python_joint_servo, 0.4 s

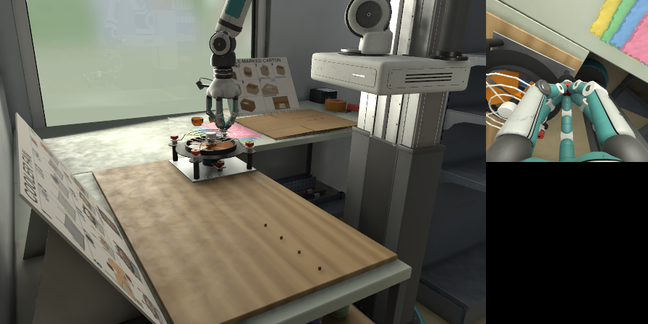R joints 33 33 125 0 22 166, 406 -227 940, 0 0 -100, -95 32 0, 12, tips 0 -14 147, 15 -3 147, 8 12 146, -8 10 147, -14 -5 147. Torso joints 808. Base. Camera 782 947 1243, -33 -88 -33, -94 35 1
arm.servo_j([0.581, 0.572, 2.180, -0.005, 0.392, 2.894])
arm.gripper.move(0.012)
arm.move_thumb(0.000, -0.014, 0.147)
arm.move_index(0.015, -0.003, 0.147)
arm.move_middle(0.008, 0.012, 0.146)
arm.move_ring(-0.008, 0.010, 0.147)
arm.move_little(-0.014, -0.005, 0.147)
torso.move(0.808)
base.move(0.000, 0.000, 0.000)

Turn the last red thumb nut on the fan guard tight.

arm.servo_j([0.581, 0.568, 2.181, -0.004, 0.394, 2.115])
arm.move_thumb(0.000, -0.015, 0.146)
arm.move_index(0.014, -0.004, 0.147)
arm.move_middle(0.009, 0.012, 0.147)
arm.move_ring(-0.008, 0.011, 0.146)
arm.move_little(-0.013, -0.005, 0.146)
